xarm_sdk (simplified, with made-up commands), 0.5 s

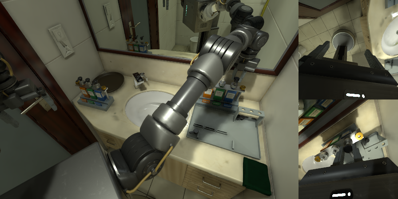R 175 -895 200, 0 0 -100, -96 -28 0, 25. L 386 -22 343, 0 0 -100, 0 -100 0, 110. Base. Camera -101 -212 690, 62 -33 -71, -54 -84 -9
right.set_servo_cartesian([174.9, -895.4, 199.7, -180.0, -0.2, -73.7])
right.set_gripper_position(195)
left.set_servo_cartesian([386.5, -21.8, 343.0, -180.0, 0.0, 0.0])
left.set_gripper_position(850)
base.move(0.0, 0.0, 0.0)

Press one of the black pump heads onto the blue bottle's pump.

right.set_servo_cartesian([174.9, -895.5, 189.9, -179.9, 0.0, -73.8])
right.set_gripper_position(126)
left.set_servo_cartesian([386.5, -22.6, 342.8, -180.0, 0.0, 0.0])
